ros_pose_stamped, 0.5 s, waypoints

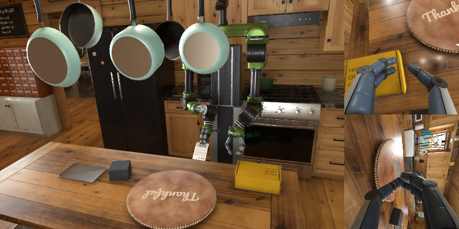R 474 -43 1107, 95 0 -30, 30 -1 95, 0, tips 0 -5 144, 12 6 146, -12 6 146. L 527 146 1095, 61 1 -79, -24 -95 -19, 23, tips 0 21 145, 12 -20 147, -12 -20 147. Base. Camera 1831 301 1818, -87 -34 -35, -34 94 -7
right_pose: {position: {x: 0.4744, y: -0.0432, z: 1.1067}, orientation: {x: 0.573, y: 0.567, z: 0.419, w: 0.418}}
right_gripper: {position: 0.0000}
right_thumb: {thumb_x: 0.0000, thumb_y: -0.0051, thumb_z: 0.1443}
right_index: {index_x: 0.0115, index_y: 0.0063, index_z: 0.1464}
right_middle: {middle_x: -0.0115, middle_y: 0.0063, middle_z: 0.1457}
left_pose: {position: {x: 0.5266, y: 0.1457, z: 1.0948}, orientation: {x: -0.936, y: 0.144, z: -0.318, w: 0.053}}
left_gripper: {position: 0.0235}
left_thumb: {thumb_x: 0.0000, thumb_y: 0.0209, thumb_z: 0.1454}
left_index: {index_x: 0.0115, index_y: -0.0196, index_z: 0.1467}
left_middle: {middle_x: -0.0115, middle_y: -0.0197, middle_z: 0.1466}
base: {forward: 0.0000, left: 0.0000, turn_left: 0.000}

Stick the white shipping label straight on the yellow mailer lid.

right_pose: {position: {x: 0.4753, y: -0.0408, z: 1.1064}, orientation: {x: 0.573, y: 0.568, z: 0.418, w: 0.419}}
right_thumb: {thumb_x: 0.0000, thumb_y: 0.0156, thumb_z: 0.1324}
right_index: {index_x: 0.0115, index_y: -0.0117, index_z: 0.1373}
right_middle: {middle_x: -0.0115, middle_y: -0.0115, middle_z: 0.1358}
left_pose: {position: {x: 0.5275, y: 0.1481, z: 1.0940}, orientation: {x: -0.936, y: 0.144, z: -0.317, w: 0.052}}
left_gripper: {position: 0.0240}
left_thumb: {thumb_x: 0.0000, thumb_y: 0.0212, thumb_z: 0.1454}
left_index: {index_x: 0.0115, index_y: -0.0198, index_z: 0.1466}
left_middle: {middle_x: -0.0115, middle_y: -0.0198, middle_z: 0.1465}
base: {forward: 0.0162, left: 0.1402, turn_left: -0.001}
